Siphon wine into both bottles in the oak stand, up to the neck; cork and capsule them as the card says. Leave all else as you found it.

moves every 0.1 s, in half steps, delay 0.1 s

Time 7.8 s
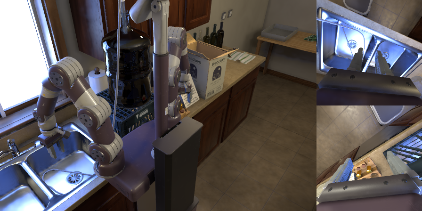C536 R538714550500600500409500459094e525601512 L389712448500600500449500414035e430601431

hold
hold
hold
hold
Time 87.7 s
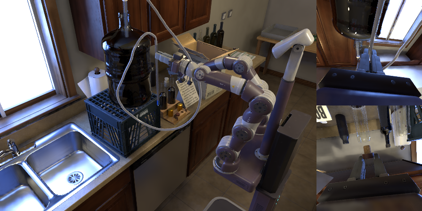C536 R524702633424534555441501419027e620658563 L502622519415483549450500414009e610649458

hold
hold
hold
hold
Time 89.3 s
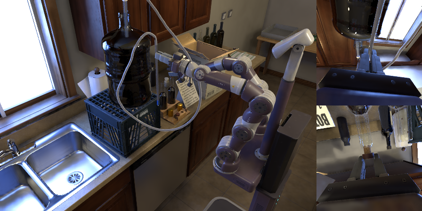C536 R524707633424534556441500420027e619660564 L502622519415483549450500414009e610649458

R502518499
R502520499500500500500
R502528499
hold
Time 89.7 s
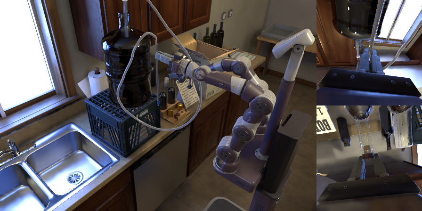C536 R524709633424531557440500420027e618660564 L502622519415483549450501414009e610648458

hold
R501520502
R501514502
R500508500
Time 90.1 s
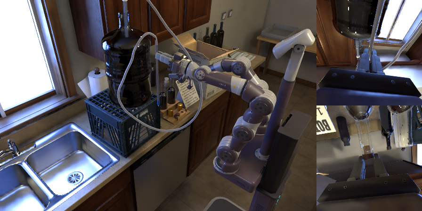C536 R524709633424532556441500420027e618660564 L502622519415483549450501414009e610649458

R500502500
R500494500
R500490500
R502488499
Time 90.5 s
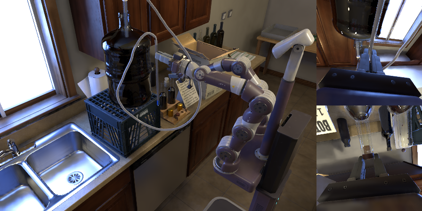C536 R524709633424534556441500420027e618660564 L502622520415483550450500414009e610649458

hold
hold
hold
hold
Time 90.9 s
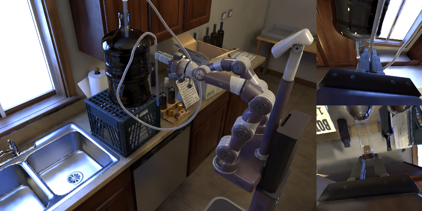C536 R524708633425535556441500420027e619660564 L502622520415483549450500414009e610649458

hold
hold
hold
R503500498
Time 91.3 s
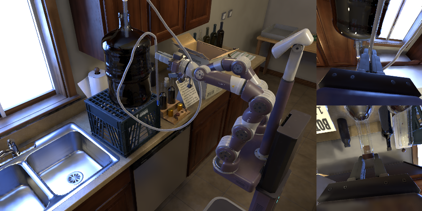C536 R524708634424534556441500420027e619660564 L502622520415483549450500414009e610649458

R503506498501500502517
R503504498
hold
hold
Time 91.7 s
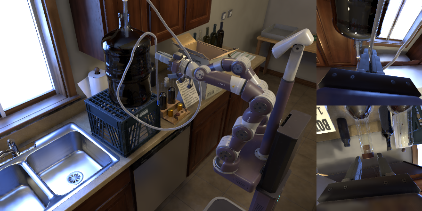C536 R524709633424533556441500420044e618660564 L502622519415483549450501414009e610649458

R506502498
R519500486
R537496473
R554496459
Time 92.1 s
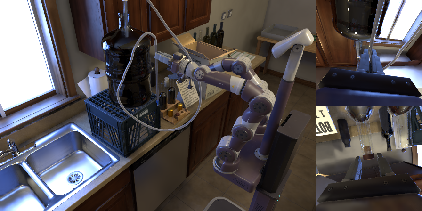C536 R527709632424534556441500420044e622658562 L502622520415483550450500414009e610649458

R560504449
R551524444499496498500
R539544442499494498500
R527562441500492500500
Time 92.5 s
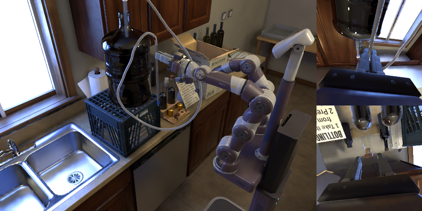C536 R538712620423534555442500419044e629654556 L502622519415483549450501414009e610649458

R519574437500492500500
R518580435499490498500
R518580435499490498500
R516580437500490500500
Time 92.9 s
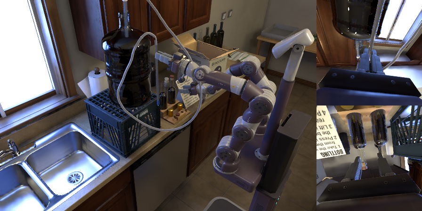C536 R543729607420534550447500415044e626657555 L502622519415483549450500414009e610649458

R514580441500488500497
R507576455500490500500
R499572471500494500500
R489566488498496501500
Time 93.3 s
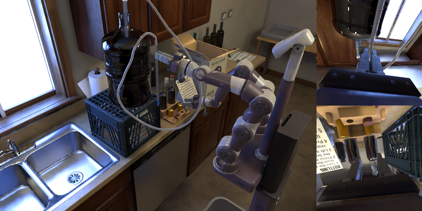C536 R544747596417534544453500412041e616666558 L502622519415483549450501414009e610649458

R481560501
R481550508500498500500
R486538508
R494518505
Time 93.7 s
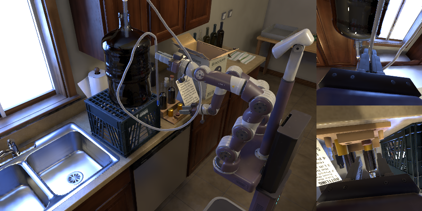C536 R540759596416534543455500411041e607675562 L502622519415483550450500414009e610649458

R500504500
hold
hold
hold
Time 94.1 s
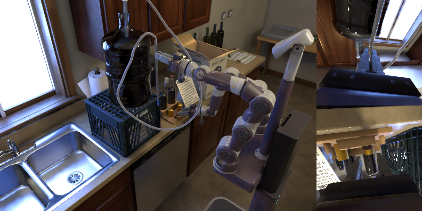C536 R540761596416534543455500411041e607676562 L502622519415483549450501414009e610649458

hold
hold
hold
hold
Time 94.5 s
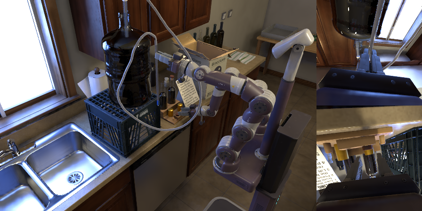C536 R540761596416534543455500411041e607676562 L502622519415483549450500414009e610649458

hold
R487508509
R473518517
R475520516
